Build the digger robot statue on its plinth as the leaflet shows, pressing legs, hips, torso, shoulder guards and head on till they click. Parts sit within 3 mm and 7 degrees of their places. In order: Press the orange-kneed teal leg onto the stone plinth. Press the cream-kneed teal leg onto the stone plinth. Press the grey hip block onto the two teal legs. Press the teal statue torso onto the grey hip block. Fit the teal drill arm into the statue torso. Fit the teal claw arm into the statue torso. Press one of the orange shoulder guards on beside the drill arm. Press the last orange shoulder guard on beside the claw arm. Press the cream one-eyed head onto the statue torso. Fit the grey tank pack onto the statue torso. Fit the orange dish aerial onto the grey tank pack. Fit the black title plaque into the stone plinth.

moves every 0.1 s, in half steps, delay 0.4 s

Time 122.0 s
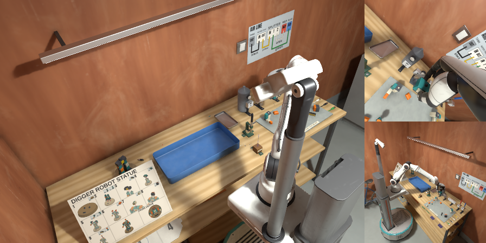C541 R616755596514599510444499583022t522538676i523599678m509563590r486561580l468560573e595654475

R370470444
R369472445499494502500
R369474445499492502500
R372478444497492503500
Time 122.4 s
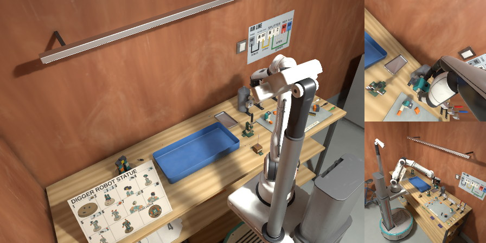C541 R589746584513599510441500580022t522538676i523599678m509563590r486561580l468560573e584644460

R370480444497494503500
R370482444499494502500
R369482445499492502500
R372486444499492502500
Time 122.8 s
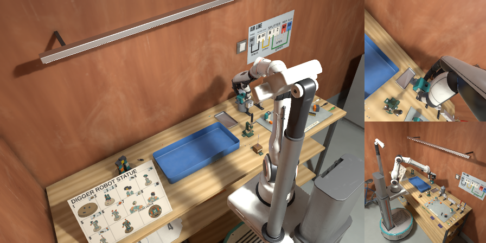C541 R560740573513599511437500578022t522538676i523599678m509563590r486561580l468560573e577640447

R371488446499494502500
R370488444498494504500
R370490444498494504500
R370492444498494504500
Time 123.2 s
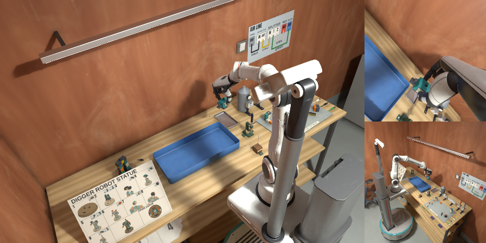C541 R532737561512599511433500575022t522538676i523599678m509563590r486561580l468560573e573638439

R372496444499492502500
R372496444501492503500
R370500444498494504500
R372500444498494504500t504529491i502471491m500501499l501500499
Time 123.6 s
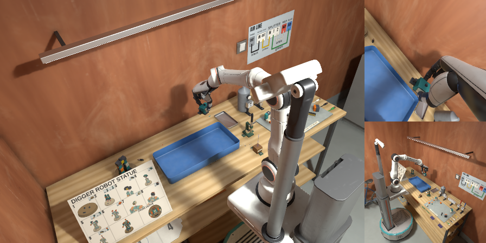C541 R503735549512599511430500572022t522538676i523599678m509563590r486561580l468560573e570638437

R373502447499494502500
R373502445501494503500
R372506444500492504500
R372508444498492504500
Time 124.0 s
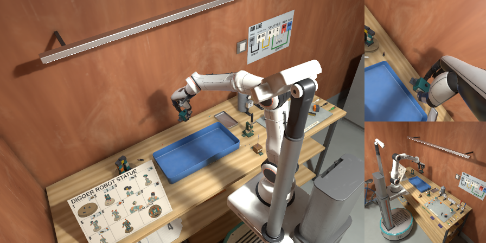C541 R474734537511599511427501568022t522538676i523599678m509563590r486561580l468560573e563639440

R374510448499494502500
R373512447501494503500
R375516446500494504500
R375520446500494504500
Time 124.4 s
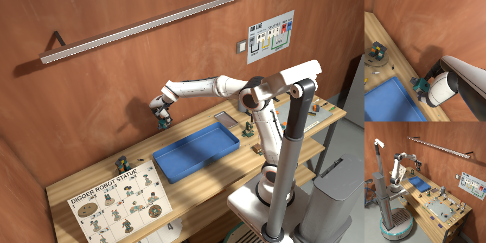C541 R445735526511599512424500565023t523538676i520599678m509564589r486561579l469560572e550643445

R376526449500492504500
R378532449t501529491i505471492
R393540456501494503500
R410544461501494503500
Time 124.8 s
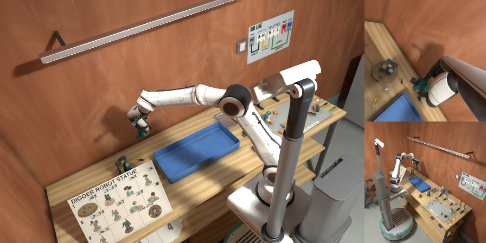C541 R417739514511599512421501562023t523538676i520599678m509564589r486561579l469560572e531653447

R435546474500496504500
R461546485
R483536495
R497522501
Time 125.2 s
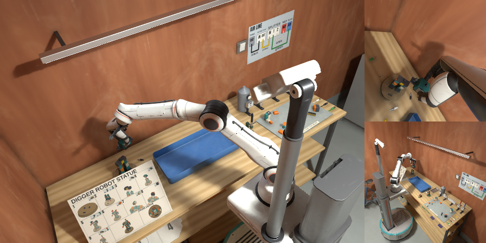C541 R390746503510599512419501558023t523538676i521599678m509564589r486561579l469560572e512669448

hold
hold
R504496502
hold
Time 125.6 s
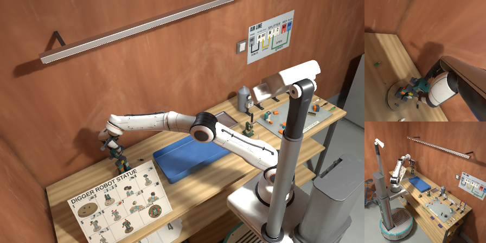C541 R379756498509599513418500557023t522538676i521599678m509564589r486561579l469560572e503681447

hold
hold
hold
R506494501
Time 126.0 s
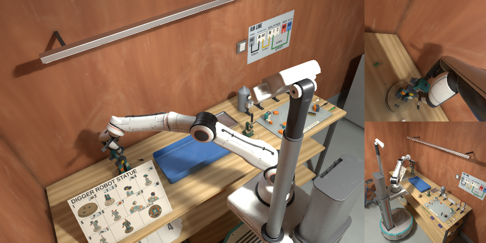C541 R379758499508599513418500557023t522538676i521599678m509564589r486561579l469560572e503680448

hold
Rt500529491
R504498500
hold
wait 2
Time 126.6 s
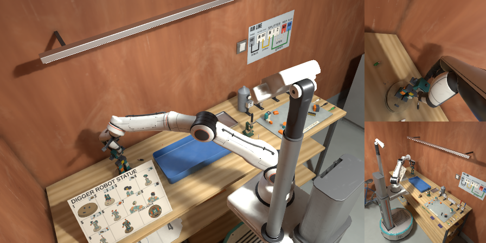C541 R380757499508599513418499557023t522538676i521599678m509564589r486561579l469560572e504680448

hold
hold
hold
R503498497502498501500
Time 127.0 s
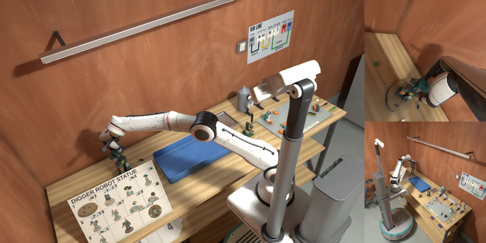C541 R380757499508599513418500557023t521538676i521599678m509564589r486561579l469560572e504679448

R506502496503498503500
R507504494503500503500
R506502496503500503500t503528492
R503502497
R505502498502500501500
R504504500
R503504499
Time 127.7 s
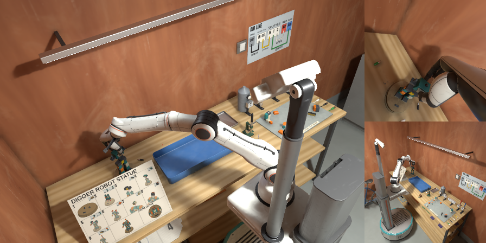C541 R380758499507599514417497556023t520538676i521599678m509564589r486561579l469560572e505678447

R503504499
R503506499
R504506500
R504508500
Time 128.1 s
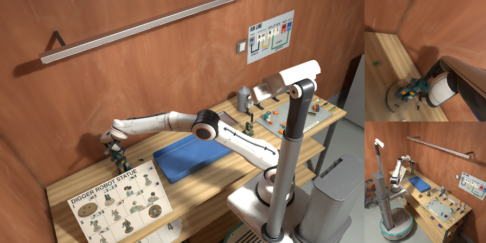C541 R380760498506599515417496556023t521538676i521599678m509564589r486561579l469560572e505677447

R503506499
R503508499
R503508499
R504510500
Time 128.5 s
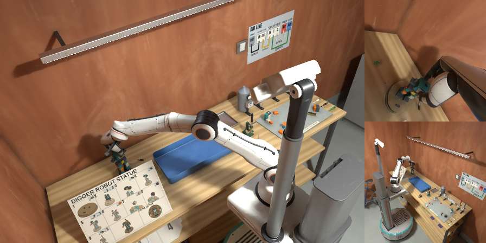C541 R380762498506599515417496556023t521538676i521599678m509564589r486561579l469560572e505677447

R504512500
R504516500500500500500
R504520500
R504522500
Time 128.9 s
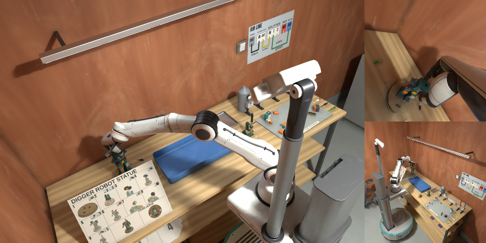C541 R380763498506599515417496556023t521538676i521599678m509564589r486561579l469560572e505678447

R504524502
hold
hold
hold
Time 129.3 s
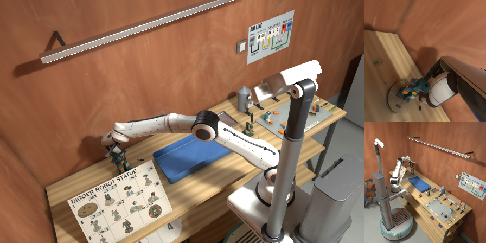C541 R380764498505599516417495556023t520538676i521599678m509564589r486561579l469560572e505678447

R504514500
R504508500
R504500502
R504494502
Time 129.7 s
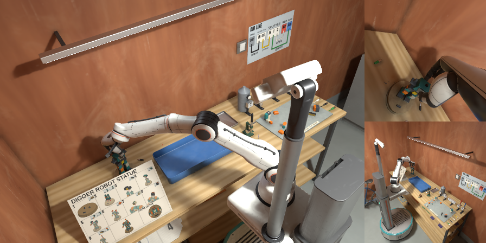C541 R380764498505599516417495556023t520538676i521599678m509564589r486561579l469560572e504678447

R504492500
hold
hold
R504494500t501515497i502485497
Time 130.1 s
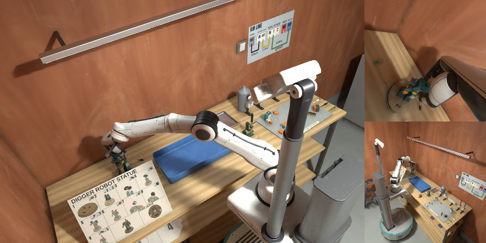C541 R380764498506599515417496556023t521538676i521599678m509564589r486561579l469560572e504678447

R504496500t499500500i500499500
Rt500499500i500501500
Rt500499500i500501500
Rt500498500i500501500
Rt500498500i500502500
Rt500491500i500507500m500498506r500497504l501498504
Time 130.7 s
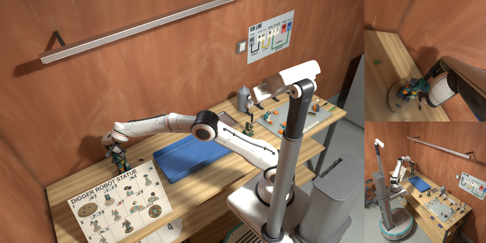C541 R380763498506599515417496556025t521536677i521601678m509564589r486561579l469560572e505677447

Rm500497510r500495505l500498504
Ri500502500m500498511r500498508l501497508
Ri500498500m499500509r500499505l500499505
Rr500500504l500500504
Rm500500503r500500503l500500502
Rm500500502r500500503l501500502
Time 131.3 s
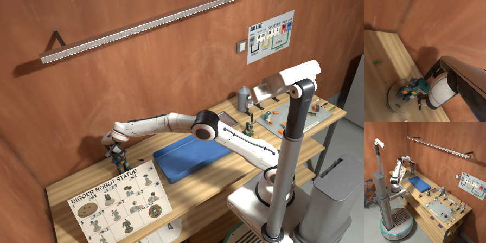C541 R381763498506599516417496556036t521528677i521608678m509562595r486558583l469558575e505677447

Rr500500503l501500502
Rr500500503l501500502
hold
Rl500499501
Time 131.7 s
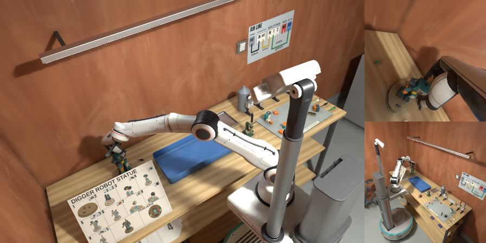C541 R381763498506599515417496556037t521526677i522607678m509562604r486557590l469557581e505677447

R502490501l500499501
R503476499
R510460502t501506500i500494500
R521446507
R550448521501502498500t500505500i500494500
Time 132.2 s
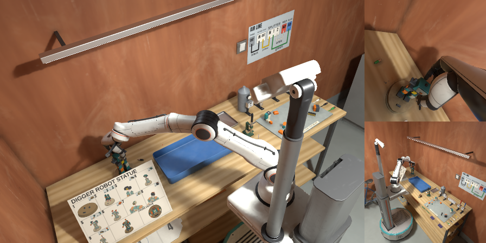C541 R381763498506599515417496556036t521526677i522607678m509562605r486557593l470556584e505677447

R585460539503504497500t500504500i500495500
R613474551503506497500t500506499i500492498m500500499r500500499l501500499
R630480558503506497500t500501500i500498500m500500501r500500501l501500500
R635486561502506494500t499500500m500500501
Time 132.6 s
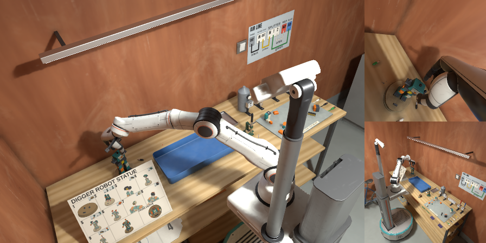C541 R383755500505599516417496556029t522532677i522602679m509562605r486557594l470555585e507674446

R637490561503506493500r500500501
R637492561503506493500
R637492561503506493500
R639494562505506493500
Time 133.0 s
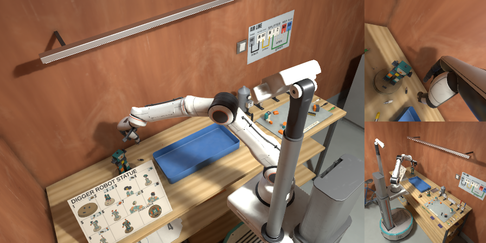C541 R408749511507598519420495559023t522535676i522597678m509561605r486557594l470555584e523658447

R636496563505506493500
R636498563503506493500
R637498561503506493500
R637498561503506493500
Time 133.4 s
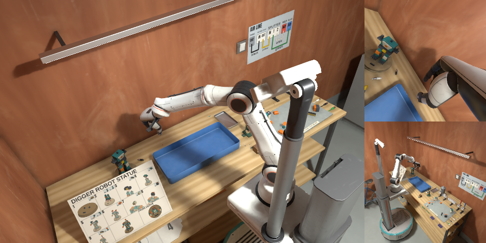C541 R438748525511597521422495562024t521535676i522598679m509561605r486557594l470555585e541647446

R639498562503508493500
R636500563505508493500
R636502563505506493500
R634502562503506493500
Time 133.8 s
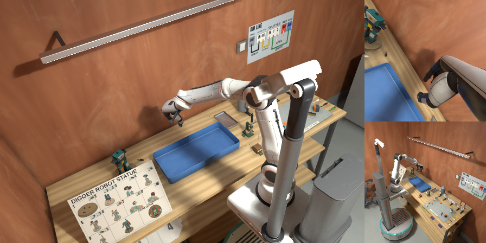C541 R467747538515596523424496565024t521535676i522598679m509561605r486557594l470555585e555642444

R636502563503506493500
R638502564505506493500
R637504561505506493500
R639504562505506493500
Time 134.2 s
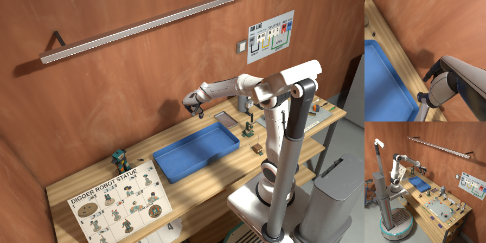C541 R497748551519595525427497568024t521535676i522598679m509561605r486557594l470555585e565639442

R640506565505506493500
R638506564505506493500
R636508563505506493500
R637510561505506493500
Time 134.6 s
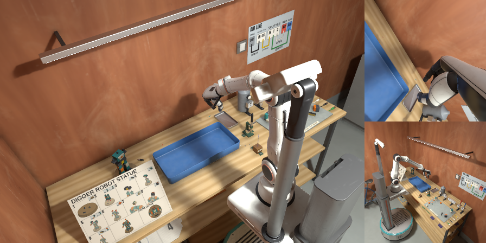C541 R526749565524594526430498571024t521535676i522598679m509561605r486557594l470555585e570639442

R639512562505506493500
R637514561505506493500
R635514561503506493500
R634514562506506492500
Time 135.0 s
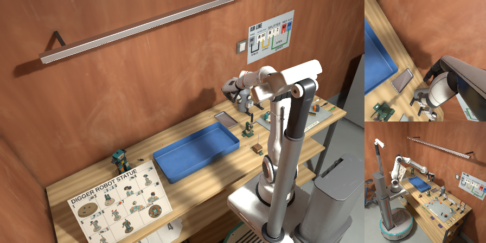C541 R556750579528592528432498574024t521535676i522598679m509561605r486557594l470555585e573640448

R634514562505506493500
R631516559505506493500
R631518561505506493500
R631522561505506493500
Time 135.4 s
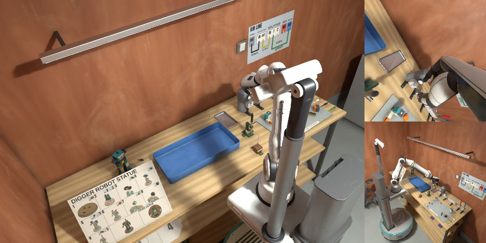C541 R586754592532590528435499576024t521535676i522598679m509561606r486557594l470555585e579644460

R632522562505506493500
R631526561507506494500
R626528561507506494500
R627534559506506492500
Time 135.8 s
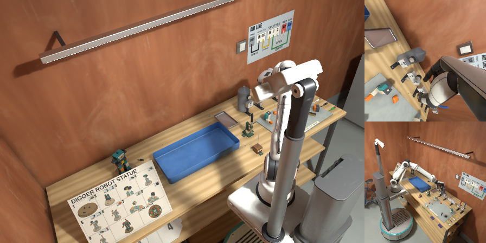C541 R616758606537589529439500579024t521535676i522598679m509561606r486557594l470555585e589652473

R624540560506504492500
R615548556507504494500
R599554547507504494500
R576554537
